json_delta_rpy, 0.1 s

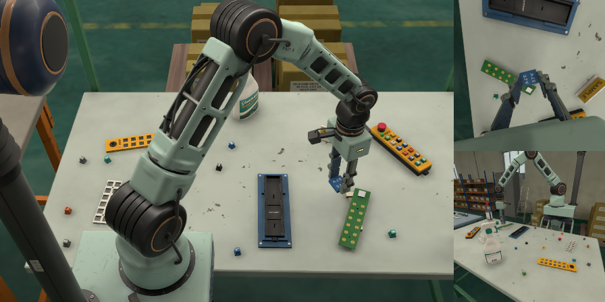R 339 -406 92, 0 -1 -100, 90 44 0, 40. Base. Camera -488 -180 1085, 68 4 -73, 3 -100 -3

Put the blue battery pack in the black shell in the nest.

{"arm": {"position": {"x": -5.7, "y": 21.6, "z": 0.0}, "rotation": {"roll": 0.0, "pitch": -0.2, "yaw": -3.6}, "grip": 0.26}}
